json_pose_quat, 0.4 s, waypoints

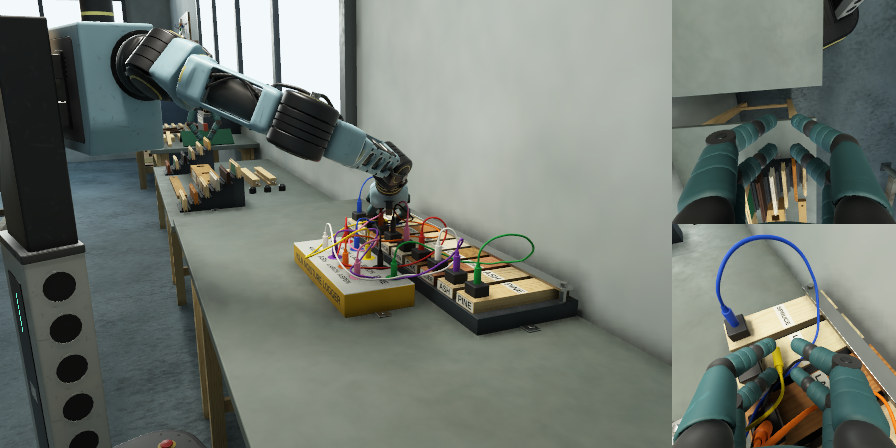R 579 -264 86, 52 54 -66, 72 -70 0, 14, tips 19 -15 131, 19 15 131, -19 15 131, -19 -15 131. L 443 365 228, -4 -8 -100, -91 42 0, 14, tips 19 15 131, 19 -15 131, -19 -15 131, -19 15 131. Base. Camera -336 -1176 419, 61 74 -27, 77 -64 -2
{"right": {"position": [0.579, -0.264, 0.086], "rotation": [0.163, -0.838, -0.355, -0.381], "gripper": 0.014, "thumb": [0.019, -0.015, 0.131], "index": [0.019, 0.015, 0.131], "middle": [-0.019, 0.015, 0.131], "ring": [-0.019, -0.015, 0.131]}, "left": {"position": [0.443, 0.365, 0.228], "rotation": [0.037, 0.538, -0.842, 0.023], "gripper": 0.014, "thumb": [0.019, 0.015, 0.131], "index": [0.019, -0.015, 0.131], "middle": [-0.019, -0.015, 0.131], "ring": [-0.019, 0.015, 0.131]}, "base": [0.000, 0.000, 0.000]}

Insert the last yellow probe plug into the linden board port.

{"right": {"position": [0.581, -0.262, 0.086], "rotation": [0.148, -0.843, -0.421, -0.301], "thumb": [0.019, -0.015, 0.132], "middle": [-0.019, 0.015, 0.132]}, "left": {"gripper": 0.013, "thumb": [0.019, 0.015, 0.132]}}
